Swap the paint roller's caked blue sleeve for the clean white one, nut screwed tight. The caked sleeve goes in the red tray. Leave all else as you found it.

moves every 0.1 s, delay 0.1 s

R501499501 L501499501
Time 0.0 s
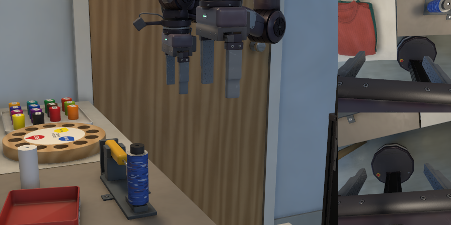C514 R504558535500600500476500597110e569526595 L520540442500600500476500597110e574426417

B501501505
B504504519
B508507536
R500500499 B511510551
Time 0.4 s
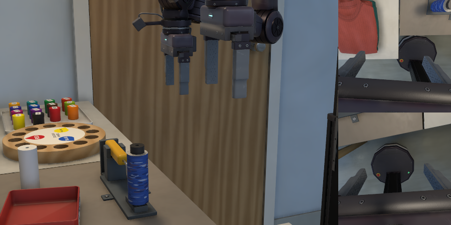C514 R504558531500600500473500596110e567526594 L523540439500600500473500596110e577426416

B513513560
L501500499 B513514563
B512513559
B510510549
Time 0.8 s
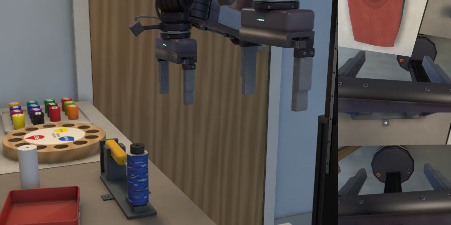C514 R504559506500600500456500590110e555526581 L539541419500600500456500590110e595426407

B507507536
B504503518
hold
hold
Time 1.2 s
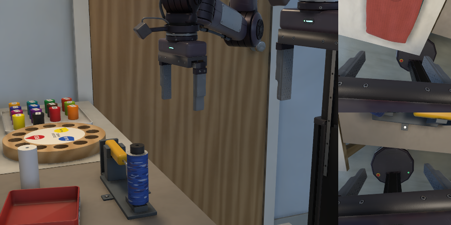C514 R506558494500600500448500585110e548526572 L550540411500600500448499585110e609426404

hold
hold
hold
hold
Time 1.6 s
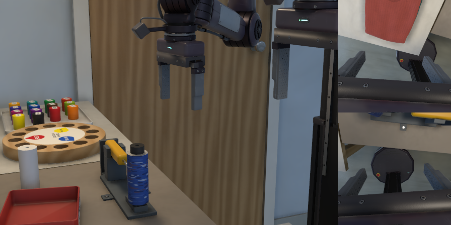C514 R506558495500600500448500585110e548526572 L549540412500600500448500585110e608426404

hold
hold
R499500503
R495501504498501501500 L500499502501501503500
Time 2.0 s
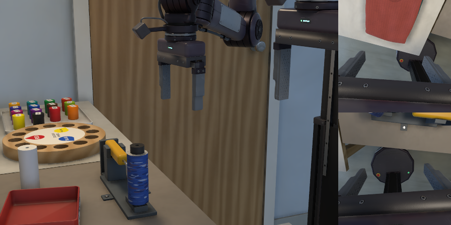C514 R506558495500600500448500585110e548526572 L549540411500600500448500585110e608426404

R489502506497502503493 L500499501502502506497
R481504512495503505500 L500499501504504511500
R473505517493504506485 L498499502506506516494
R472505519494504505500 L498499503505506517500
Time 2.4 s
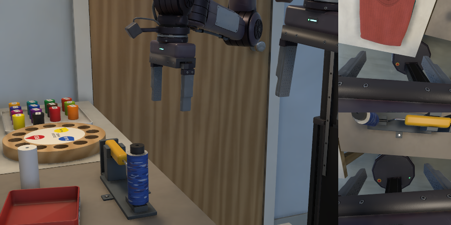C514 R499560498495600494451502587110e549526575 L548540411488599506453489587104e617429404

R474504518495503504500 L498499503504506515500
R476503517496503504500 L497499503504506514500
R474503518497502504491 L496500506503507515495e542566519
R472502520497501504500 L495500510502510517500e536567526
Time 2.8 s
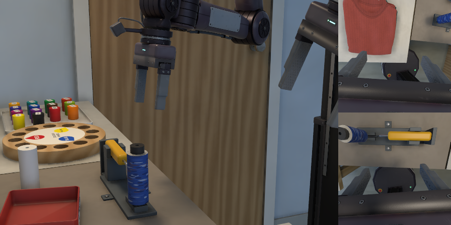C514 R487562506488598488455505589088e554526579 L547540412465593516466472590099e638447407

R471501523498501505492 L497501510502511517493
R468501527498502507500 L494503516498516519500
R462503530498501509494 L490506525492523520493
R462503528498501510500 L486509531485528517500
